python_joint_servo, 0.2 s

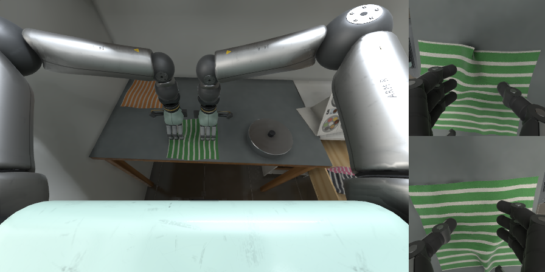R joints 104 11 -112 100 -69 11 -1, 482 -16 844, -1 0 -100, -100 1 1, 59, tips 0 -39 144, 23 37 146, 0 37 146, -23 37 146. L joints 106 27 -115 108 -69 9 -11, 486 123 843, -3 0 -100, 100 0 -3, 59, tips 0 40 145, 23 -37 146, 0 -37 147, -23 -37 146. Torso joints 663. Base. Head 0 58. Camera 124 1 1375, 53 0 -85, 0 -100 0
right.servo_j([1.818, 0.192, -1.960, 1.744, -1.199, 0.189, -0.026])
right.gripper.move(0.059)
right.move_thumb(0.000, -0.039, 0.144)
right.move_index(0.023, 0.037, 0.146)
right.move_middle(0.000, 0.037, 0.146)
right.move_ring(-0.023, 0.037, 0.146)
left.servo_j([1.845, 0.470, -2.014, 1.876, -1.204, 0.166, -0.198])
left.gripper.move(0.059)
left.move_thumb(0.000, 0.040, 0.145)
left.move_index(0.023, -0.037, 0.146)
left.move_middle(0.000, -0.037, 0.147)
left.move_ring(-0.023, -0.037, 0.146)
torso.move(0.663)
base.move(0.000, 0.000, 0.000)
head.move(0.000, 1.012)

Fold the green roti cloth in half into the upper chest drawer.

right.servo_j([1.815, 0.182, -1.993, 1.737, -1.165, 0.184, -0.025])
right.move_thumb(0.000, -0.040, 0.144)
right.move_index(0.023, 0.038, 0.146)
left.servo_j([1.825, 0.465, -2.024, 1.871, -1.191, 0.146, -0.199])
left.gripper.move(0.060)
left.move_index(0.023, -0.038, 0.146)
left.move_middle(0.000, -0.038, 0.147)
left.move_ring(-0.023, -0.038, 0.146)
torso.move(0.660)
head.move(0.002, 1.012)
